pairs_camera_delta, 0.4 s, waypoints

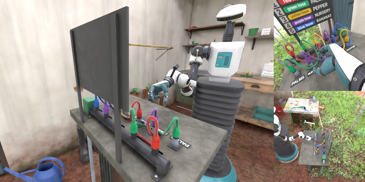R 116 44 642, -5 79 -61, -100 -8 -1, 53, tips 15 13 124, 24 82 126, 6 81 126, -10 41 63, -21 39 57. Base. Camera 358, 2 -96 -29

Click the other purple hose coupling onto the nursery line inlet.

position x=+12 y=-28 z=+17 rotation rx=+0.1 ry=-0.2 rz=-0.2 grip=+7 thumb thumb_x=-1 thumb_y=-4 thumb_z=+0 index index_x=+0 index_y=+3 index_z=+0 middle middle_x=+0 middle_y=+3 middle_z=+0 ring ring_x=+0 ring_y=+0 ring_z=+2 little little_x=+0 little_y=+0 little_z=+2 | base forward=+0 left=+0 turn_left=-0.1
